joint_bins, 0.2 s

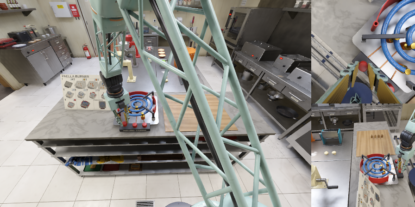R joints -37 35 114 0 31 1, 583 412 102, 0 0 -100, 58 -81 0, 30. Torso joints 169. Camera 64 208 726, 74 -2 -67, -3 -100 0

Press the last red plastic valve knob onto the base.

128 128 128 128 128 128 1 128
